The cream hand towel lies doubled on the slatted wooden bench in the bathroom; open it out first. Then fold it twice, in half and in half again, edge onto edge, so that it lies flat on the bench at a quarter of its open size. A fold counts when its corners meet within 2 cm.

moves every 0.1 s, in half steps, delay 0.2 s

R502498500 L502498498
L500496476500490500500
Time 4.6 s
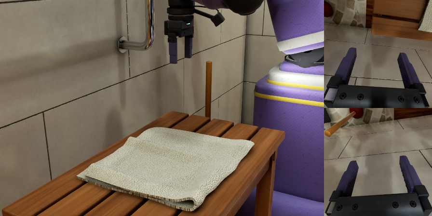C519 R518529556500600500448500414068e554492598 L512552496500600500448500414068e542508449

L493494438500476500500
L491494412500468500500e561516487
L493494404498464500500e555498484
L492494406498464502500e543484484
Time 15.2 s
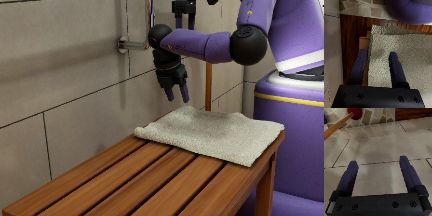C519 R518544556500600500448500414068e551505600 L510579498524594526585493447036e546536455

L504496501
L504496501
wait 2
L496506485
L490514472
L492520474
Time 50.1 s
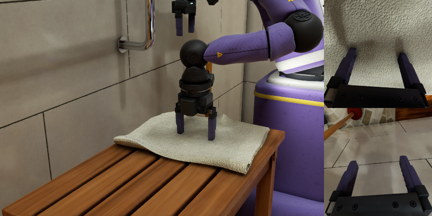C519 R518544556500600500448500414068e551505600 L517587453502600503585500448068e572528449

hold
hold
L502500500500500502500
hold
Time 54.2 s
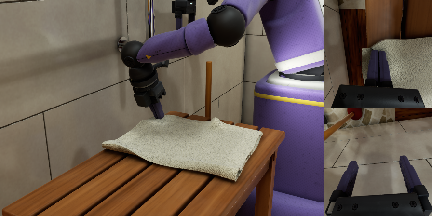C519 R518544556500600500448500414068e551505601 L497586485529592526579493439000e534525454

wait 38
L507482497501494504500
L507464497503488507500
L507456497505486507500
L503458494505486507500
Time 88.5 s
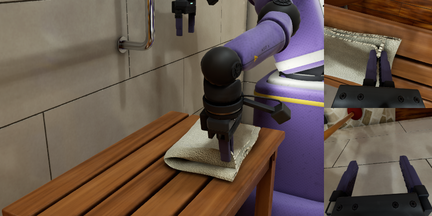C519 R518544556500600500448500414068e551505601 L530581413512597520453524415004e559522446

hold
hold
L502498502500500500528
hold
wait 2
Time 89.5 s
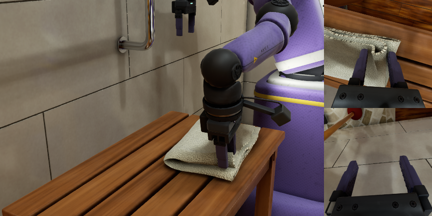C519 R518544556500600500448500414068e551505601 L530582413512597520454524415032e558522446

L491490482480500511500
L489488480478498513500
L490482486478500511500
L492472497475500506500
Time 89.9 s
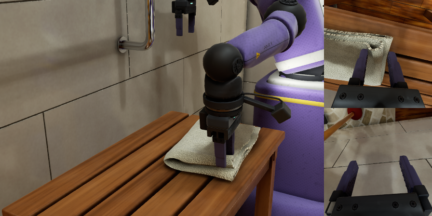C519 R518544556500600500448500414068e551505601 L528580410506599510453512413032e562521446

L493462507472500500500
L490456513473500494500
L490462513481500491500
L497480508491500495500
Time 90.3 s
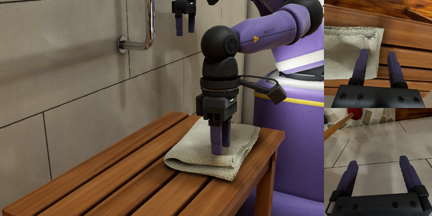C519 R518544556500600500448500414068e551505601 L526574410504599490453493412032e570519446

hold
hold
hold
L518498539514504502500e519524509
L536498579524506504500e550534520
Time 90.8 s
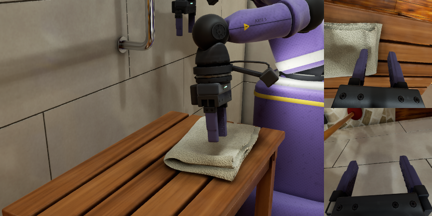C519 R518544556500600500448500414068e551505601 L525570411507598483453488413032e571517445

L545500590526506504500
L547500590524506504500
L547502588519504505500
L549504587515500506500
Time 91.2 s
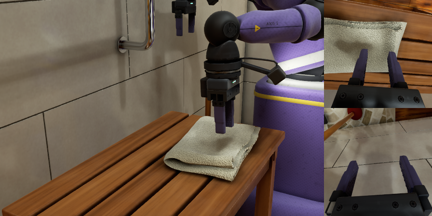C519 R518544556500600500448500414068e551506601 L531570424505600496450499414032e580522449

L549512587513500508500
L550520585511500508500
L548526582509500507500
L545528576509500505500
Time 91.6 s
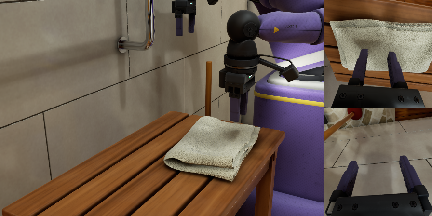C519 R518544556500600500448500414068e551505601 L541572443500600506448505415032e595525457

L529518547
hold
L504500503502500500500
hold
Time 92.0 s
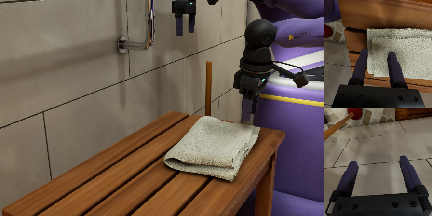C519 R518544556500600500448500414068e551505600 L549577458496599511448507415032e605527468

L502500500500502502500
L498504502494506513500
L493510505488512524500
L493520505486514526500
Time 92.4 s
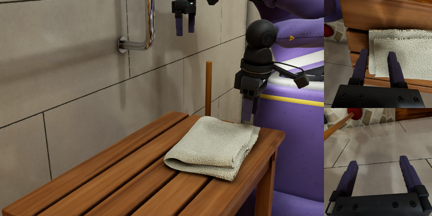C519 R518544556500600500448500414068e551505600 L549577458495599512448507415032e605527469

L493528505487512520500
L495528503492506513500
L500524500497502506500
L504514501e495512507
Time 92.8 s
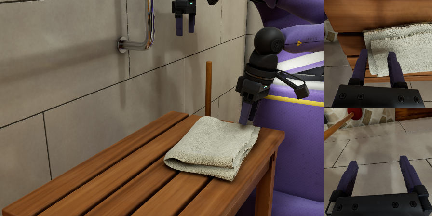C519 R518544556500600500448500414068e551505600 L548582459479598504440490420032e610530477

Le495508503
L502500500
hold
L502500500500500500490
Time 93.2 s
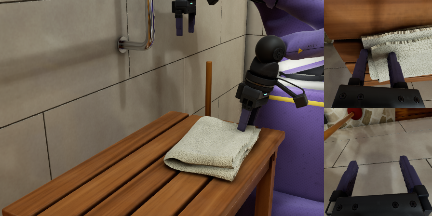C519 R518544556500600500448500414068e551505600 L547585459477597503440488421032e610532480

L502498500500500500490
L502498500500500500490
L502500500500500500490
L502500500500500500490
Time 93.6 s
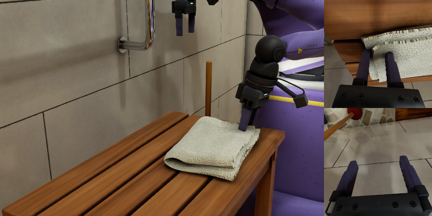C519 R518544556500600500448500414068e551505600 L547585459477597503440488421023e610532480

hold
L502500500500500500503
hold
hold
hold
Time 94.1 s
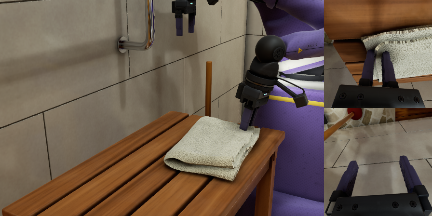C519 R518544556500600500448500414068e551505600 L547585459477597502440488421012e610532480

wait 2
L500500500500500500492
L500500500500500500492
L502500500500500500492
hold
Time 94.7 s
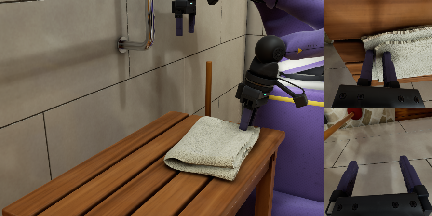C519 R518544556500600500448500414068e551505600 L547585459477597502440488421013e610532480

hold
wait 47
L504486501507500495500
L508474501514498490500
L512482504520500487495
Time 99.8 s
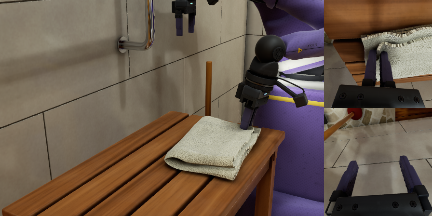C519 R518544556500600500448500414068e551505600 L547585459477597502440488421006e610532480

L516494504524502486500
L514506504523502485500
L510512504520502487500
L506508503513502492500
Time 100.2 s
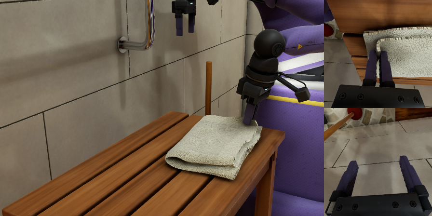C519 R518544556500600500448500414068e551505600 L549581459486598516440504420003e608529473

hold
hold
hold
hold
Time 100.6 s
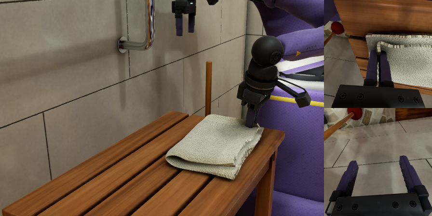C519 R518544556500600500448500414068e551505600 L550583460492596525439516422003e605529470

hold
hold
L500502500
hold
L502500500
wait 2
L502500500500500500537
hold
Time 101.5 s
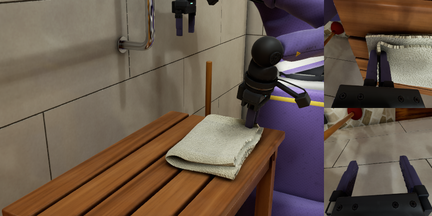C519 R518544556500600500448500414068e551505600 L550584460492596525439516422003e605529470

hold
hold
hold
hold
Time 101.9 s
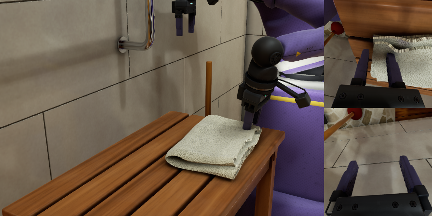C519 R518544556500600500448500414068e551505600 L550584460492596525439516422035e605529470

L502496500
L503484505
L505472507
L504460499499500494500e496488487
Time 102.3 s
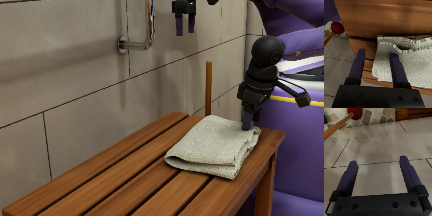C519 R518544556500600500448500414068e551505600 L550583460492596525439516422040e605529470

L502456490498502490500
L501470492
L503488496500500498500
hold
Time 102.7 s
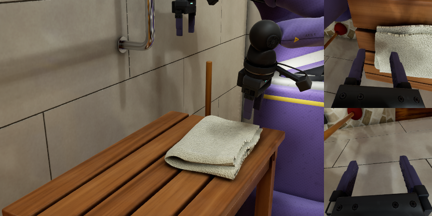C519 R518544556500600500448500414068e551505600 L551575459497597524439517422040e605525468

hold
L492462472482502487528
L484424445462502472500
L480412434457500467500
